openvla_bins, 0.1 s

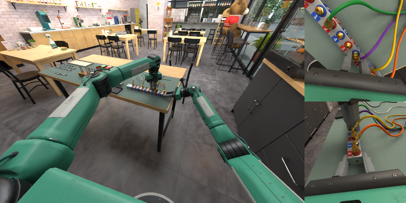R 100 -52 769, -86 7 51, 38 -59 71, 35. L 8 -102 784, 0 77 64, 93 -23 28, 18. Camera 473, 0 -77 -64

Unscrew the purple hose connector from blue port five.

128 128 128 128 128 128 57 128 128 128 128 160 155 41
